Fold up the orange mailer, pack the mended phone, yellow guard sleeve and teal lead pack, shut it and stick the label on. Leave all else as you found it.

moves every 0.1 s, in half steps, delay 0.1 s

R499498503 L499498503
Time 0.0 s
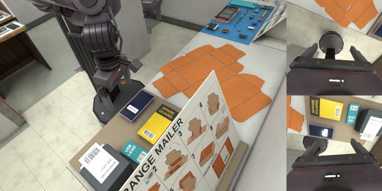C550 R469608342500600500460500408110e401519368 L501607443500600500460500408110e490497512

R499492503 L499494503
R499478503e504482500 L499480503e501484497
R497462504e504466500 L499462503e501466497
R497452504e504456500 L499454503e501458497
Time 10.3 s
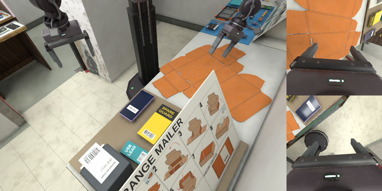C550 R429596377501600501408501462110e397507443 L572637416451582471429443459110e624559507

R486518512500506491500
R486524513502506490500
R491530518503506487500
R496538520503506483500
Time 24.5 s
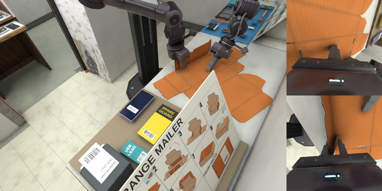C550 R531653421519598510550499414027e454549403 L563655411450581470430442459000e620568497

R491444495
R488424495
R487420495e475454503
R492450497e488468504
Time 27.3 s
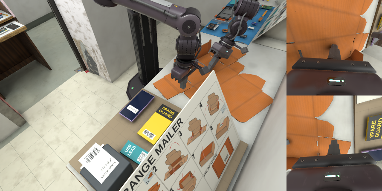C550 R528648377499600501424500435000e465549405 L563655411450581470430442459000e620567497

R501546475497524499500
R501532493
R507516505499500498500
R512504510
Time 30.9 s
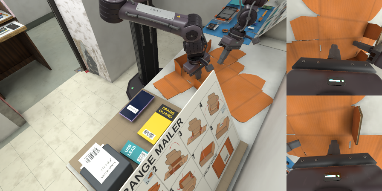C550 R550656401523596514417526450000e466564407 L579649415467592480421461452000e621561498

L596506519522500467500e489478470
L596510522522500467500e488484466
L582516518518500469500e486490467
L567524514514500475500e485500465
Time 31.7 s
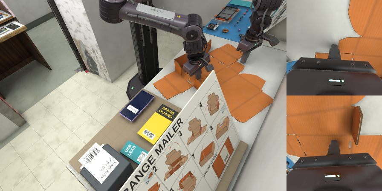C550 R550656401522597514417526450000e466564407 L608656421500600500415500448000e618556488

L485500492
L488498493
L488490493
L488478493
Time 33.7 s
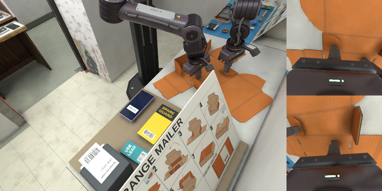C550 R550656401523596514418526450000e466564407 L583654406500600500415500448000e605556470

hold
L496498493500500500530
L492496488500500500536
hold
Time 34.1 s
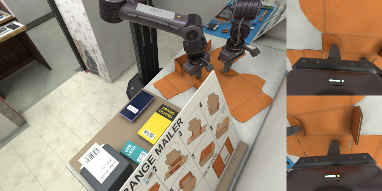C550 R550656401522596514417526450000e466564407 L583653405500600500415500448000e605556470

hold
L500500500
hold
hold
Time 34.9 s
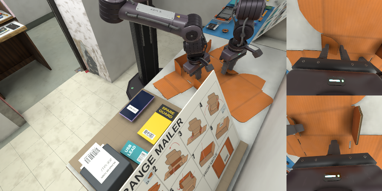C550 R550656401523596514418526450000e466564407 L584652404494600503415496448036e604556469

L553494516517504539482e478500477
L546498511512502534500e464500468
L527500500505504529500e451512459
L519506502504504527500e437526453
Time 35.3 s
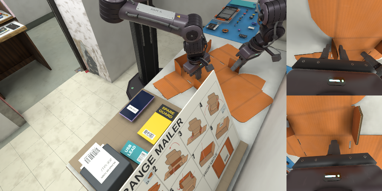C550 R550656401522597514417526450000e466564407 L594652407468594513416478449024e601556466

L517502498503502521482
L509494496501502511500
hold
hold
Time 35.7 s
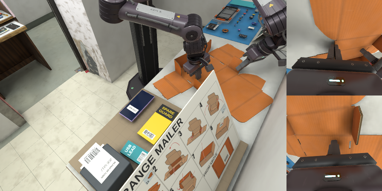C550 R550656401523596514418526450000e466564407 L596653406457589515418469451002e590561459

R497510499 L499498503498498496500
R497496499 L497496504493498490500
R497484499 L498492505491500487500
R497472499 L496488506487500482500
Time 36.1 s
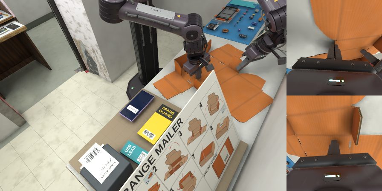C550 R550655401522597514417526450000e466564407 L596652406461591513417471451002e594559461

R493462504 L495484507481498476500e576476574
R489460505501500497500 L493482508478498473500
R486460503503500496500 L491482509477498471500
R478448500505500496500 L488482508471494463500e543498564
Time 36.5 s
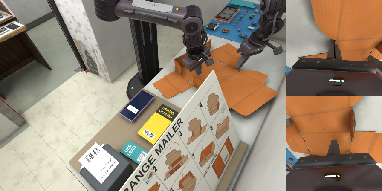C550 R549647401523596514418527450000e463561406 L596649407478598500414481453002e610555476

R469430495504500494500 L486480512464492453500e538506564
R453438485505500491500 L484478517458488447500e526502548
R430470466508500489500 L479480521452484443500
R428494457508500489500 L478484520456484451500
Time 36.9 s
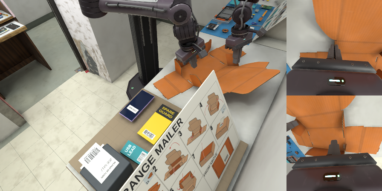C550 R540635398529594517419533451000e452556404 L593645410515595472414498449002e619554489

R444504467506500490500e451500500 L483492515468486467500
R462502476504500494500 L490498512477490476500
R468500480503500496500 L493500512478490477500
R469500482502500495500 L490498512479490479500e483540479
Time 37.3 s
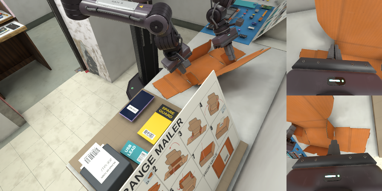C550 R529635391535591521422540453000e438556404 L590643413540579454420506440002e618557488

R457504476504500494500 L486500513473490477500e486590507
R439506463506500490500 L486502518462490472500e485606528
R426512454506500490500 L486502525455492468500e485566514
R421526452505500493500 L484506526460496473500e487506478
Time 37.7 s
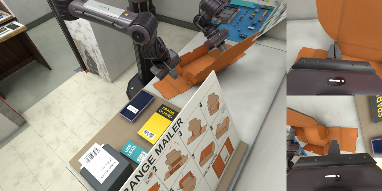C550 R518636384540588524424547455000e430556406 L588642416557556440426504433002e615573490

R425540457504500494500 L488506517470498479500e485476456
R440542465501500497500 L495504509486500489500e489480470
R457532476 L500504504496500497500e496490487
R480516492 Le497498495
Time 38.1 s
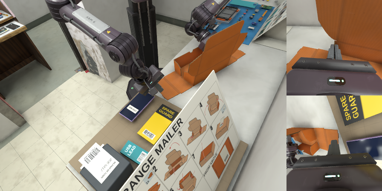C550 R503644374543586526426551455000e423558408 L585642420564537432427501431002e612573486

R496504500
hold
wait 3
R504496503
R504496505
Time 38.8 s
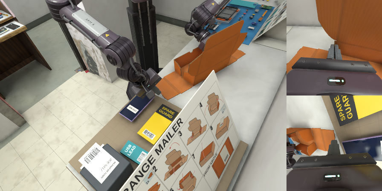C550 R501646373543586526426550455000e423558408 L585642420564536432427500431002e612572485

hold
hold
hold
R499498498500498500500 L504502503497500504500
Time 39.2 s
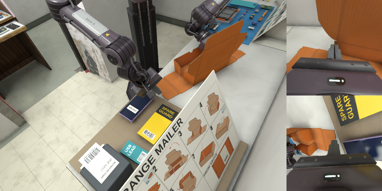C550 R501645374543587526426550455000e423558408 L585642420564536432427500431002e612572485

R498498496500496500500 L504502505495500509500
L507502505494500510500
R501500502 L507504505494500510500
R504512503 L504504505497500508500
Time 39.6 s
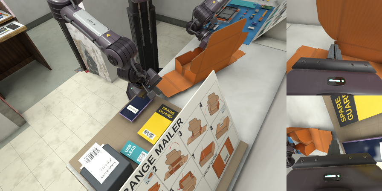C550 R501646373542586527427550454000e425558407 L586642420561537430427493432002e613565483

R507526505 L504504503498500505500
R512532510
R517530512
R520522514
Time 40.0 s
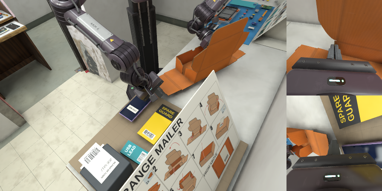C550 R503651374542586527427550454000e426561407 L587642420561538430427491432002e613563482

R520510514
R519506515495502498500 L498504501503500496500
R519494515490504494500 L495504498505500493500e498514501
R517458512485510487500 L495504498507500492500
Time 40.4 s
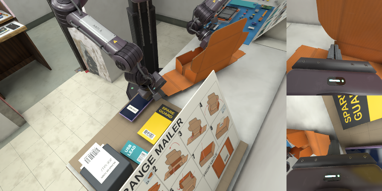C550 R506654376543587524426549454000e427563407 L587642420562537431427494431002e613564483

R527430518480514486515 L492504497507502492500
R534422523474516488500
R540424527472516489536e460484518 L496502500502502499500
R549436532471514492500e481482507
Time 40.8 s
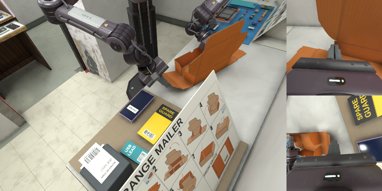C550 R512639380552585504425548453000e414561412 L586642420564536432427500431002e613567484

R558448536469514495540e503490496
R563466542470514497540e522508489
R566478543469512495540e537512484
R559488538471510496540e545514482
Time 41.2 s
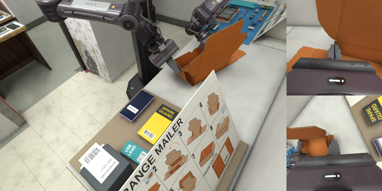C550 R525630388554581478422539451003e413559412 L586642420564536432427501431002e613567483

R546494531475508499540
R538508528479506502531
R537522524483504502500
R533530522487502502500
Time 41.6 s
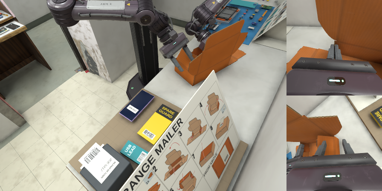C550 R535630394552575461419530450055e423563409 L586642420564536432427500431002e613567483

R524536517491500504500
R517542512493500508500
R509544509492500511494e538514495
R504544505492500511500e536510496
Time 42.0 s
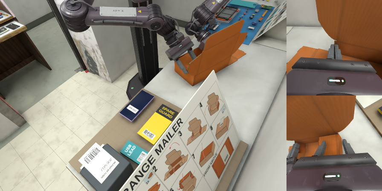C550 R540639397549575455417523449056e431568407 L586642420564536432427501431002e613567483

R501544502493500512487
R496548500492500515500
R492544497492500515480
R488532495492498515500
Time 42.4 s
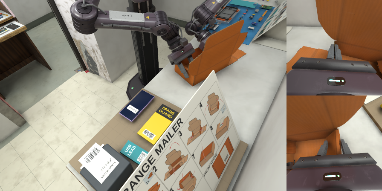C550 R540648397541575449415511448037e439571407 L586642420564536432427501431002e613567483

R489516496495498512490
R486504494496500511481
R486498494495500509500
R493496499497500504497
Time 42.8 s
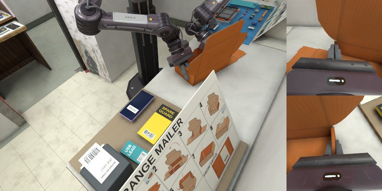C550 R537650395535576446415501447009e441573407 L586642420564536432427501431002e613567484

R496494500
R497492499
R497490499
hold
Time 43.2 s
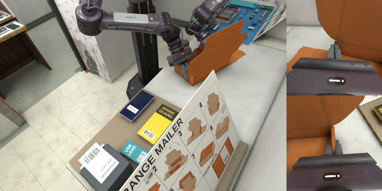C550 R537650395533576445415499447009e442573407 L586642420564536432427500432002e613567483

hold
hold
R498504501e501490497
R498514501
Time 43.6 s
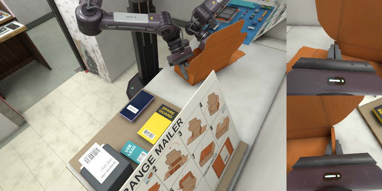C550 R537649395533576445415499448009e442573407 L585642420564536432427500432002e613567483

R499518503
R497524504
R497530504
R497536504
